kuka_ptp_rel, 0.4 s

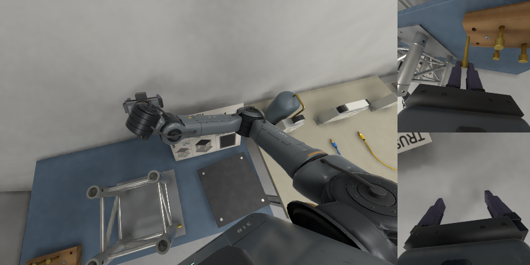R joints 52 13 -66 107 28 -100 54, 579 2 1158, 77 -7 -63, 22 96 16, 94. L joints -37 72 0 46 -58 65 0, 194 670 877, 52 -57 -64, 68 73 -10, 17. Torso joints 506. Base. Camera 209 -27 1613, 32 -18 -93, -49 -87 0

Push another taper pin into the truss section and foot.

L: PTP_REL {A1 5.00, A2 3.67, A3 -8.66, A4 0.43, A5 -2.75, A6 1.17, A7 14.33}
L: GRIP(10.9)
